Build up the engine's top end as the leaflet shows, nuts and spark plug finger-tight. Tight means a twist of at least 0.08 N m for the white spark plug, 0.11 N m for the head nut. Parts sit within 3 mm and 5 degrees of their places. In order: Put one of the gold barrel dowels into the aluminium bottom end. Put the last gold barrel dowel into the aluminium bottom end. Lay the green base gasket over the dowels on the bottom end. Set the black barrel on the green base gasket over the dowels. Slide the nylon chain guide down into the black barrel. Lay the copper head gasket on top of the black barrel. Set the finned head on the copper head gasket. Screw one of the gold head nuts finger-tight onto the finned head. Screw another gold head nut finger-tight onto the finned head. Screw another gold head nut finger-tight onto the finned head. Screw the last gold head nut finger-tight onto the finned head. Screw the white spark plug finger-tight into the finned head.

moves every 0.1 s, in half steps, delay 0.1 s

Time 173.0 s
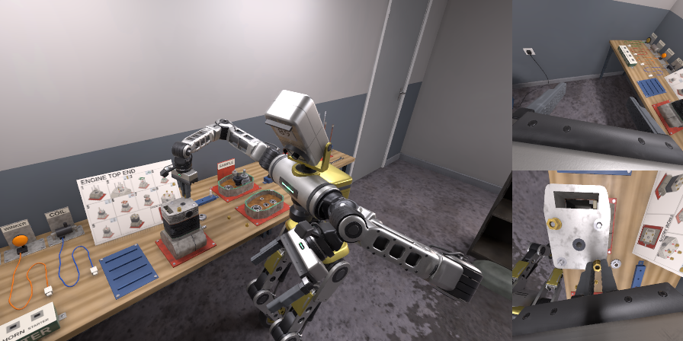C528 R428666497500600500424500565013e462610560 L504618347421558478473499596110e612619356

R498500498500620500500
R498500498500620500500
R498500498500618500500e500492496
R498500498500618500500
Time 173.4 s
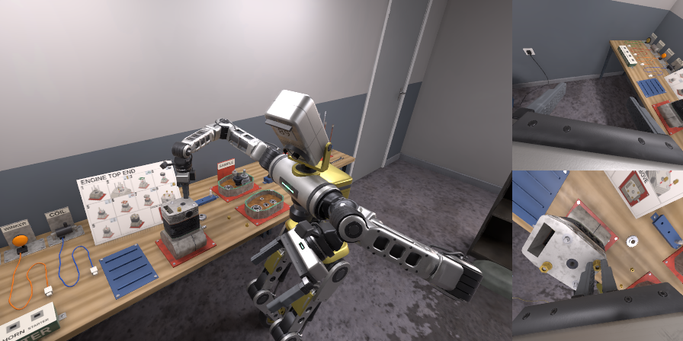C528 R428666497500600500502500600013e462609560 L504618347421557478473499596110e612618356

R498500498500618500500
R498500498500618500500e500494498
R498502498500618500500
R498500498500618500500
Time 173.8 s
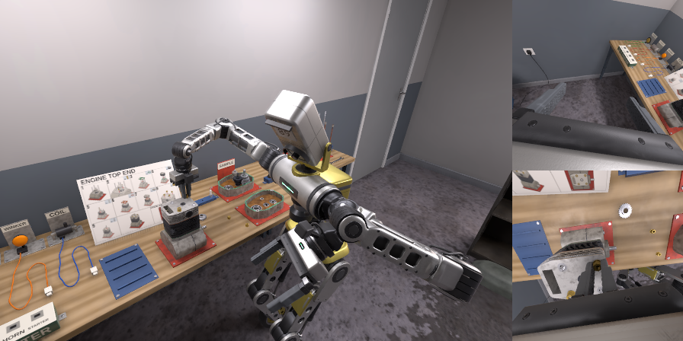C528 R428666496500600500577500564013e462608560 L504618348421557478473499596110e612619356

R498500500500618500500e502490498
R498500500500612500500
R498500500500572500500
hold
